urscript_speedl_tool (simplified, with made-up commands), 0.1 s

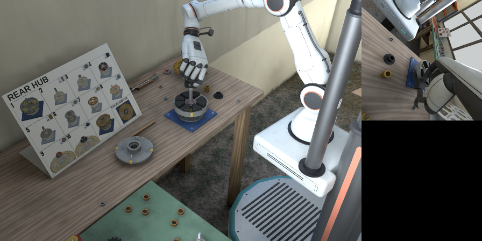R 14 879 1296, -38 91 -19, 40 -3 -91, 10, tips 24 44 154, 25 88 156, 9 64 90, -14 60 80, -31 59 72. Base. Camera 957, -1 64 77, 100 1 0

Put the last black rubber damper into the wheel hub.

speedl(in_tool([-0.031, 0.184, -0.106, -0.01, -0.03, -0.03]), a=5)
rq_move(255)
set_thumb([0.000, 0.000, 0.000])
set_index([0.000, 0.000, 0.000])
set_middle([0.000, 0.000, 0.000])
set_ring([0.000, 0.000, 0.000])
set_little([0.000, 0.000, 0.000])
set_base([0.000, 0.000, 0.00])
